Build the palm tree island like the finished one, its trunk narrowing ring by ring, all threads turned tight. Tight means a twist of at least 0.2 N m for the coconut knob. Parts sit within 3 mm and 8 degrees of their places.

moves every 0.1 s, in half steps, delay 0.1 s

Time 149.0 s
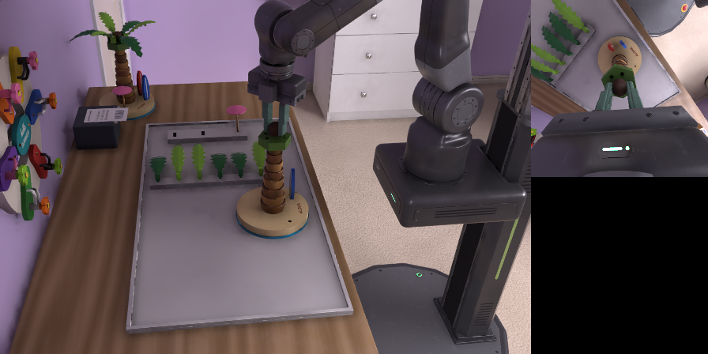C535 R508649510500600500579500439025e583539527

R503502499500614500500
R503502499500614500500
R503502499500616500500
R503502499500616500500
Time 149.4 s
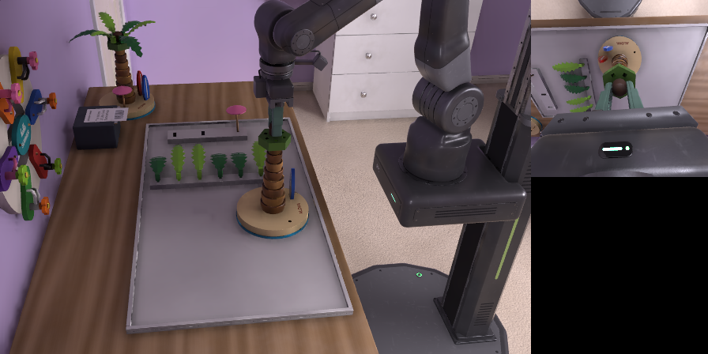C535 R508649510500600500508500400025e583539527

R503502499500616500500
R503502499500616500500
R503502499500616500500
R503502499500616500500
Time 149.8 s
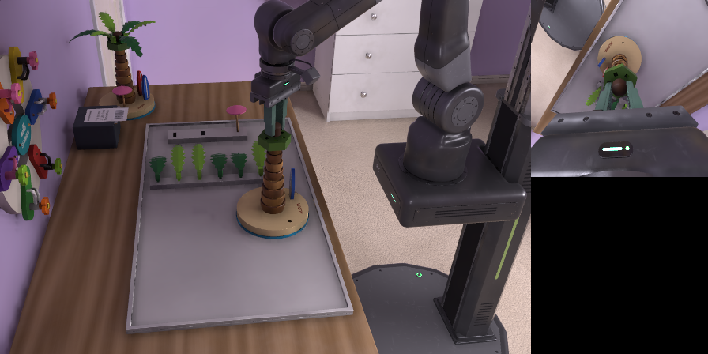C535 R508649510500600500431500428025e583539527

R503502499500616500500
R503502499500616500500
R503502499500616500500
R503502499500616500500
